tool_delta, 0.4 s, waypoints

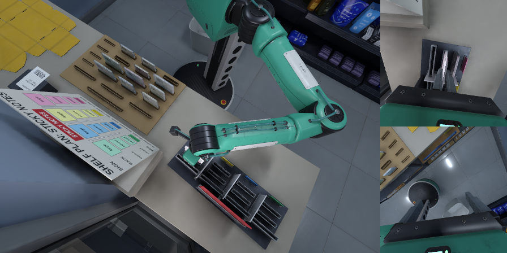R -343 455 999, 0 100 0, -51 0 86, 110. L 71 668 118, 0 100 0, 64 0 77, 7. Base. Camera 795, 7 94 32, 100 -8 0

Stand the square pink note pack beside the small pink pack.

R500500500 L500500504500500500493 B500500500
